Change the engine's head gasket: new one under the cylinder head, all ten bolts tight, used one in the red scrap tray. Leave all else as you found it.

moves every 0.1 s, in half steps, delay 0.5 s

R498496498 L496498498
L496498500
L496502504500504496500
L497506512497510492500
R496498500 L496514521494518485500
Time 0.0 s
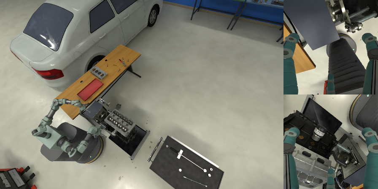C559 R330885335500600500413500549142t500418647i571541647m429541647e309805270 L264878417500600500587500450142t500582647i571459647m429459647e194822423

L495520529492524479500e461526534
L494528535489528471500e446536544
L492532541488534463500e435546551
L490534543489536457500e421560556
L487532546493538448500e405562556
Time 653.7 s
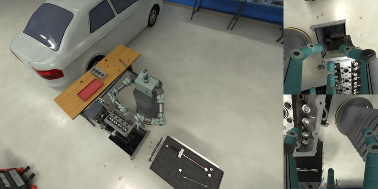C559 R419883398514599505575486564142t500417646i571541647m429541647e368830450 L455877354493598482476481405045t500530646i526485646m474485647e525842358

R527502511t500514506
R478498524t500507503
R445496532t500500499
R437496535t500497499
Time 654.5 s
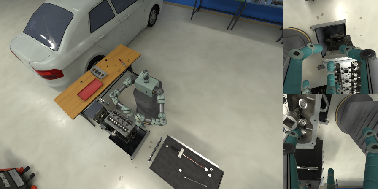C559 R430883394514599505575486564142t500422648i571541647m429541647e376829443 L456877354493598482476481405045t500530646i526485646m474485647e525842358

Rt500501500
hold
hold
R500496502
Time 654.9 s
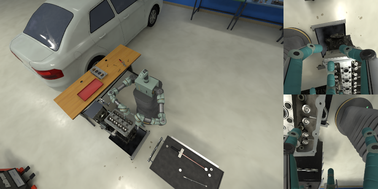C559 R419882398514599505575486564142t500419647i571541647m429541647e369829450 L455877355493598482476481405045t500530646i526485646m474485647e525842358

hold
R512500495
R535500484
R554500476
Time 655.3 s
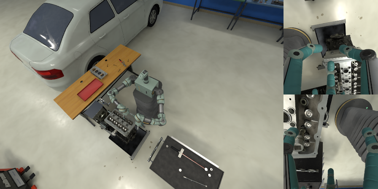C559 R418882398514599505575486564142t500417646i571541647m429541647e368830451 L455877354493598482476481405045t500530646i526485646m474485647e525842358

R559498470
R560498474t500502501
R569500485t500509504
R549500503t500513506
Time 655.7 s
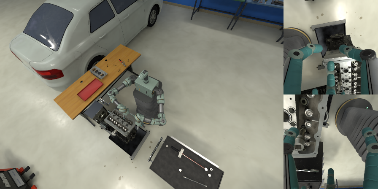C559 R419883397514599505575486564142t500417646i571541647m429541647e369830449 L455877354493598482476481405045t500530646i526485646m474485647e525842358

R502498520t500513506
R457496529t500503501
R437496535t500498499
R437498531
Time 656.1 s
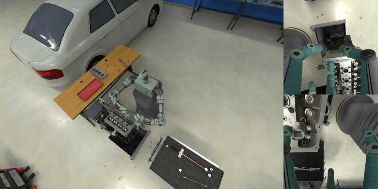C559 R427883392513599505576486564142t500408642i571541647m429541647e374829444 L455877354493598482476481405045t500530646i526485646m474485647e525842358

R430498519t500488496
R448498501t500482494
R494498483t500481493
R542498476t500496498
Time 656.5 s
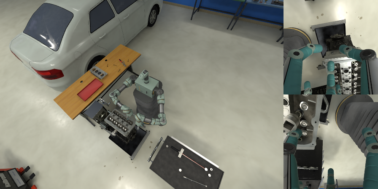C559 R429883394514599505575486565142t500425649i571541647m429541647e375829444 L456877354493598482476481405045t500530646i526485646m474485647e525842358

R561496471t500502501
R562496477t500504502
R565498487t500508504
R543502504t500511505
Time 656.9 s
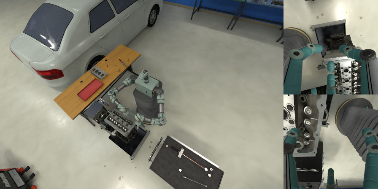C559 R419883397514599505575486564142t500417646i571541647m429541647e369830450 L455877355493598482476481405045t500530646i526485646m474485647e525843358

R496500517t500505502
R455498527t500501500
R439498535t500498499
R439496533
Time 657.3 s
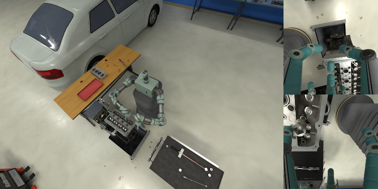C559 R429882392514599506575486564142t500415645i571541647m429541647e376828442 L455877354493598482476481405045t500530646i526485646m474485647e525842358

R430496523t500491497
R448496503t500485495
R494498485t500485494
R542498476t500497499
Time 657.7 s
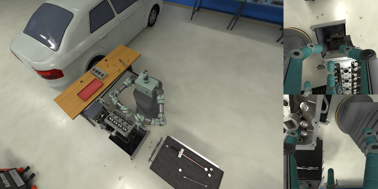C559 R429882394514599505575486565142t500423649i571541647m429541647e375829444 L456877354493598482476481405045t500530646i526485646m474485647e525842358

R561496471t500502501
R564496475
R569500487t500509504
R547500505t500513505
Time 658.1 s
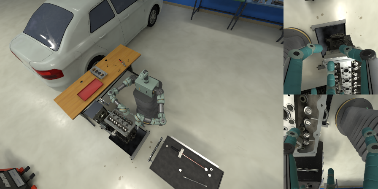C559 R419882397514599505575486564142t500417647i571541647m429541647e368829450 L455877355493598482476481405045t500530646i526485646m474485647e525842358

R500500520t500512504
R457496529t500502501
R439496535t500498500
R437498531t500495499
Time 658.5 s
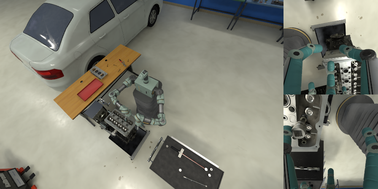C559 R427882392513599505576486564142t500409643i571541647m429541647e374828444 L455877354493598483476481405045t500530646i526485646m474485647e525842358

R430498519t500488496
R448498501t500483494
R492498485t500481493
R542498476t500495498
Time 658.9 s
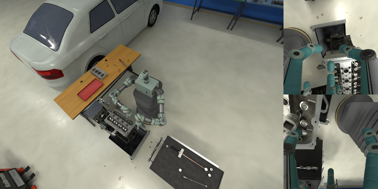C559 R429882394514599505575486565142t500425649i571541647m429541647e375828444 L456877354493598482476481405045t500530646i526485646m474485647e525842358

R561496471t500502501
R564496475
R565500487t500508503e542510459
R541502504t500511504
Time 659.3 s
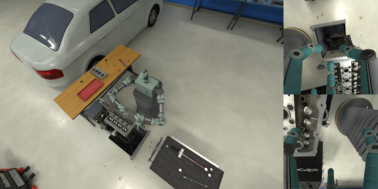C559 R419882397514599505575486564142t500415646i571541647m429541647e369828450 L455877355493598482476481405045t500530646i526485646m474485647e525843358

R496500517t500505502
R455498527t500501500
R439496535t500498500
R439496533t500498499
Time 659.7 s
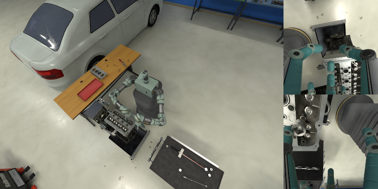C559 R428882392514599505576486564142t500412644i571541647m429541647e374827444 L455877354493598483476481405045t500530646i526485646m474485647e525842358

R430496523t500491497
R448496503t500485495
R495496486t500484494
R542498476t500496498
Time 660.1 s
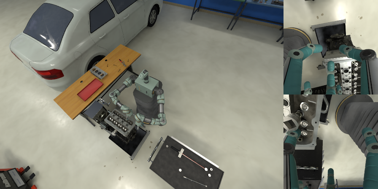C559 R429882394514599505575486565142t500423648i571541647m429541647e375829444 L456877354493598483476481405045t500530646i526485646m474485647e525842358

R563496471t500502501
R564496475
R569498487t500509504
R545500503t500513506
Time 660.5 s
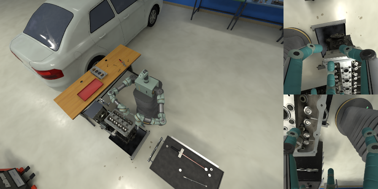C559 R419882397514599505575486564142t500417647i571541647m429541647e368829450 L455877355493598482476481405045t500530646i526485646m474485647e525842358

R500500520t500512505
R457496529t500503501
R439496535t500498499
R437498531
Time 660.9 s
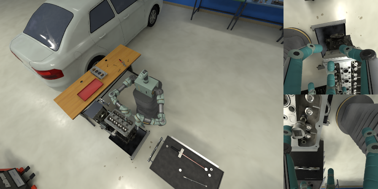C559 R427882392513599505576486564142t500408642i571541647m429541647e374828444 L455877354493598483476481405045t500530646i526485646m474485647e525842358

R430496519t500488496
R436496507t500482494
R458496498t500481493
Rt500496498
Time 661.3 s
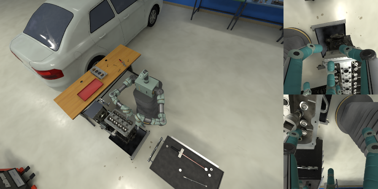C559 R429882395514599506575486565142t500425649i571541647m429541647e375828444 L456877354493598482476481405045t500530646i526485646m474485647e525842358

Rt500502501
Rt500504502
Rt500503501
hold
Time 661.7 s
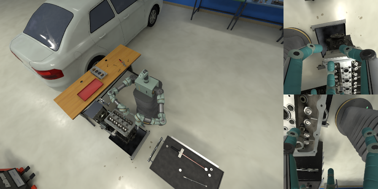C559 R417882398514599505575486564142t500415645i571541647m429541647e368828451 L455877354493598483476481405045t500530646i526485646m474485647e525843358

R504500500
R523500492
R546502483
R560500474
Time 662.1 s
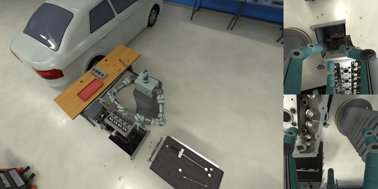C559 R418881398514599505575486564142t500417646i571541647m429541647e368828451 L456877354493598482476481405045t500530646i526485646m474485647e525842358

R559498472
R564498479t500504502
R564500493t500511505
R527500511t500513506
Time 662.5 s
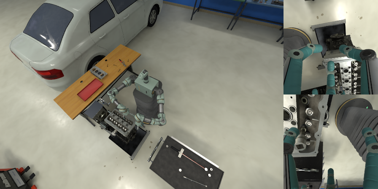C559 R419882397514599506575486564142t500418646i571541647m429541647e368828450 L455877354493598482476481405045t500530646i526485646m474485647e525842358

R478498524
R443496532t500501500
R437496535t500498499e456516541
R436496525t500494498e464512536
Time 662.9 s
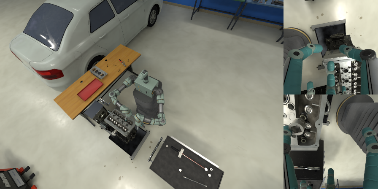C559 R430882392514599506576486564142t500414645i571541647m429541647e377827442 L455877354493598483476481405045t500530646i526485646m474485647e525842358

R437496511t500488496
R473498493t500486495
R522498482t500496498
R556496474t500501500
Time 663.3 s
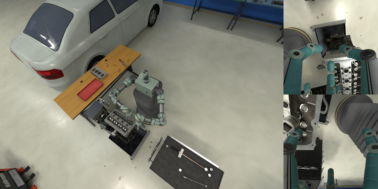C559 R428882395514599505575486565142t500426649i571541647m429541647e374827445 L456877354493598482476481405045t500530646i526485646m474485647e525842358

R564498473
R564498481t500504502
R561500492t500509504
R523500510t500511505
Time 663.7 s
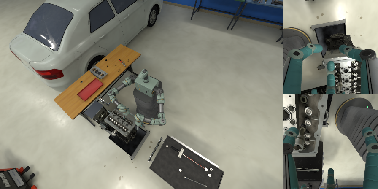C559 R419882397514599505575486564142t500416646i571541647m429541647e368829450 L455877354493598483476481405045t500530646i526485646m474485647e525842358

R476498523t500505502
R445498534t500501500
R439498536t500498499
R434498527
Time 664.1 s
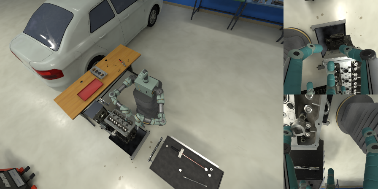C559 R429882392513599505576486564142t500412644i571541647m429541647e375828443 L455877354493598482476481405045t500530646i526485646m474485647e525842358

R433496513t500487496
R467498491t500482494
R520498480
R555498472t500499500
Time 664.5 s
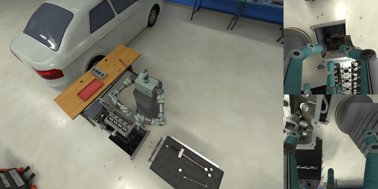C559 R427882396514599506574485566141t500429650i571541647m429541647e372828446 L456877354493598482476481405045t500530646i526485646m474485647e525842358

R563496471t500503502
R564496481t500507503
R562500496t500512505
R524500514t500514506
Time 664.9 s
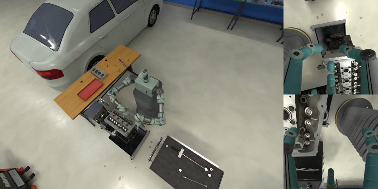C559 R419882397514599505575486564142t500416646i571541647m429541647e368828450 L455877355493598482476481405045t500530646i526485646m474485647e525842358

R476498525
R445496532t500500499
R439496535t500497499
R436496525t500492497
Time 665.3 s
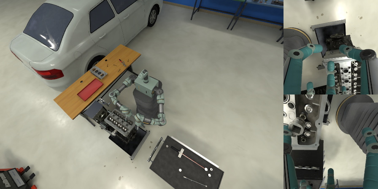C559 R429882392514599505575486564142t500411644i571541647m429541647e375827443 L455877354493598483476481405045t500530646i526485646m474485647e525842358

R435496511t500486496
R471498493t500484494
R522498482t500495498e524510475
R556498474t500501500e540510458
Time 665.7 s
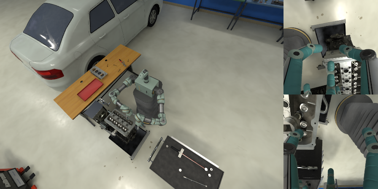C559 R428882395514599506575486565142t500428650i571541647m429541647e374827445 L456877354493598482476481405045t500530646i526485646m474485647e525842358

R563496471t500503501e547506453
R562496479t500504502
R560502494t500509504
R521500510t500509504
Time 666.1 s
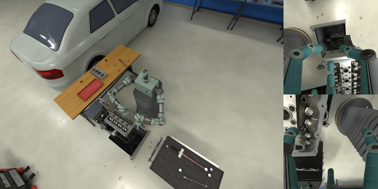C559 R419881397514599505575486564142t500415645i571541647m429541647e368828450 L455877354493598482476481405045t500530646i526485646m474485647e525842358

R476494521t500503501
R445496532t500499500
R439496536
R435498529
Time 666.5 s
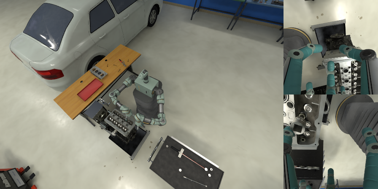C559 R429882392514599506576486564142t500414645i571541647m429541647e375828443 L455877354493598483476481405045t500530646i526485646m474485647e525842358

R433496515t500489496
R467498493t500484494
R520498480t500492496
R555498472t500499500
